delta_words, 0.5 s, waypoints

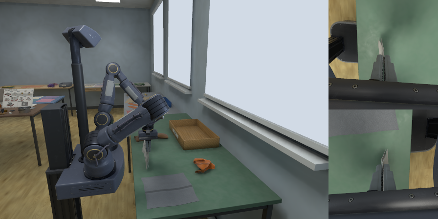R -97 538 1111, 0 100 0, -98 0 -19, 2. L -145 538 1344, -1 100 -1, 98 1 20, 2. Base. Camera 688, 0 25 97, 100 0 0

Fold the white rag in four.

R right 1 down 1 tipaway 0 close 2 L right 1 down 1 tipaway 0 close 2 B500500500
